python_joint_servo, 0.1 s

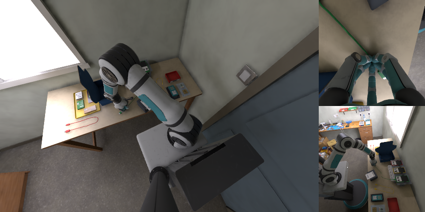R joints -32 45 106 -13 30 -73, 505 243 865, 5 -10 -99, -44 89 -11, 8, tips 0 -12 145, 11 -3 145, 7 10 144, -6 10 144, -10 -3 144. Torso joints 766. Base. Camera 0 160 1693, 42 -21 -89, -44 -90 0
arm.servo_j([-0.553, 0.793, 1.851, -0.227, 0.517, -1.277])
arm.gripper.move(0.008)
arm.move_thumb(0.000, -0.012, 0.145)
arm.move_index(0.011, -0.003, 0.145)
arm.move_middle(0.007, 0.010, 0.144)
arm.move_ring(-0.006, 0.010, 0.144)
arm.move_little(-0.010, -0.003, 0.144)
torso.move(0.766)
base.move(0.000, 0.000, 0.000)

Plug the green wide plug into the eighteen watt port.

arm.servo_j([-0.552, 0.777, 1.857, -0.219, 0.525, -1.286])
arm.gripper.move(0.004)
arm.move_thumb(0.000, -0.011, 0.144)
arm.move_index(0.009, -0.003, 0.143)
arm.move_middle(0.006, 0.009, 0.143)
arm.move_ring(-0.006, 0.008, 0.143)
arm.move_little(-0.008, -0.002, 0.143)
